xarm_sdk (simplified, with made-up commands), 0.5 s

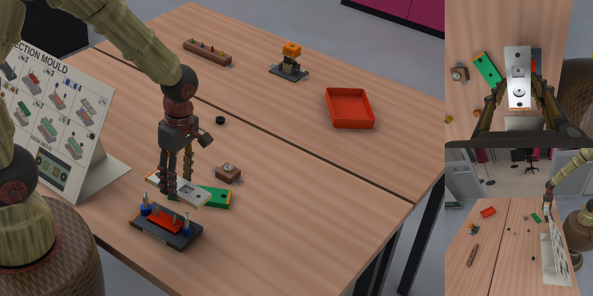R 411 -58 131, 0 0 -100, -96 -27 0, 56. Base. Camera -245 -981 1100, 52 60 -61, 78 -62 5
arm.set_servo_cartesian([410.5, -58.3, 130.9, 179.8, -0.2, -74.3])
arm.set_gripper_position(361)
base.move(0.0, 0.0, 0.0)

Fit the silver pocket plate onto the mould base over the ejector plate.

arm.set_servo_cartesian([401.0, -54.7, 122.2, 179.5, 0.2, -71.2])
arm.set_gripper_position(301)
base.move(0.2, 0.2, 0.0)
